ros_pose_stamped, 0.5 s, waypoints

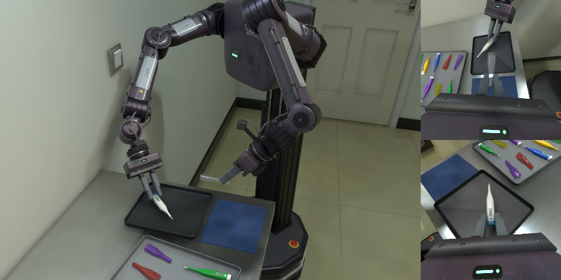R 611 151 45, 4 69 -72, 100 -6 0, 18. L 473 322 150, 50 -47 -73, -83 -51 -24, 9. Camera 1025 987 817, -51 -68 -53, -80 60 0
right_pose: {position: {x: 0.6107, y: 0.1513, z: 0.0453}, orientation: {x: -0.676, y: -0.636, z: -0.272, w: 0.256}}
right_gripper: {position: 0.0179}
left_pose: {position: {x: 0.4725, y: 0.3224, z: 0.1504}, orientation: {x: 0.789, y: -0.492, z: 0.362, w: 0.071}}
left_gripper: {position: 0.0094}

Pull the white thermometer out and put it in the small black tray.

right_pose: {position: {x: 0.6120, y: 0.1522, z: 0.0207}, orientation: {x: -0.676, y: -0.636, z: -0.271, w: 0.256}}
right_gripper: {position: 0.0379}
left_pose: {position: {x: 0.4726, y: 0.3227, z: 0.1501}, orientation: {x: 0.789, y: -0.492, z: 0.362, w: 0.072}}
left_gripper: {position: 0.0000}
